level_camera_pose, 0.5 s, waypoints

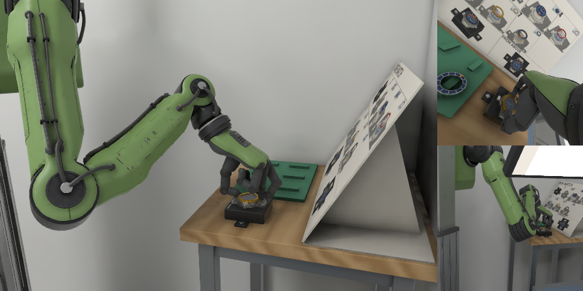R 48 302 686, -2 100 -7, 94 0 -35, 22, tips 17 21 107, 17 72 107, 6 44 64, -10 43 56. Base. Camera 331, -1 27 96, 100 3 0
R512576422498600493594500465022t500500500i500500500m500500500r500500500 B500500500

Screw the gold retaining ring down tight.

R512576421507599510580500440007t501506499i501493498r500499501
